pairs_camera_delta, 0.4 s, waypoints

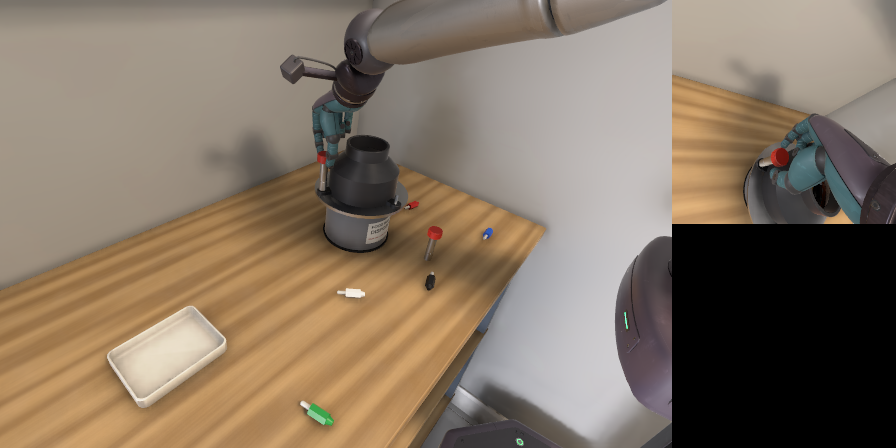R -20 -128 673, -7 82 57, -35 -56 75, 21, tips 15 22 124, 15 72 125, 6 44 73, -10 40 63, -22 40 57. Base. Camera 483, 8 -81 -58

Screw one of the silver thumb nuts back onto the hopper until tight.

position x=-1 y=+0 z=-1 rotation rx=+3.8 ry=-34.8 rz=-24.0 thumb thumb_x=+0 thumb_y=+0 thumb_z=+0 index index_x=+0 index_y=+0 index_z=+0 middle middle_x=+0 middle_y=+0 middle_z=+1 ring ring_x=+0 ring_y=+0 ring_z=+3 little little_x=+0 little_y=+0 little_z=+1 | base forward=+0 left=+0 turn_left=+0.0
